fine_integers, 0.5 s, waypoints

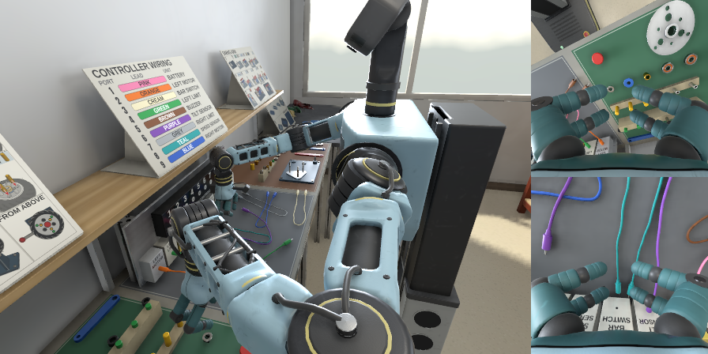R 517 -154 68, -1 0 -100, -12 99 0, 26, tips 19 -21 109, 19 21 109, -19 21 109, -19 -21 109. L 329 329 171, 0 0 -100, 39 92 0, 26, tips 19 21 109, 19 -21 109, -19 -21 109, -19 21 109. Base. Camera 99 666 660, 28 -85 -44, -96 -29 -4
51732,-15430,6841,1923,-31213,19,2587,1855,-2115,10907,1857,2092,10931,-1857,2097,10895,-1857,-2114,10921,32921,32943,17141,6162,30771,-39,2628,1857,2121,10872,1857,-2126,10917,-1857,-2089,10901,-1857,2123,10889,0,0,0

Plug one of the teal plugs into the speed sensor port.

56086,-15460,4242,2003,-31351,29,2612,1855,-2119,10902,1857,2055,10899,-1857,2116,10901,-1857,-2135,10929,32903,32944,17138,6161,30771,-52,2651,1857,2128,10855,1857,-2122,10859,-1857,-2047,10915,-1857,2078,10902,20,0,2
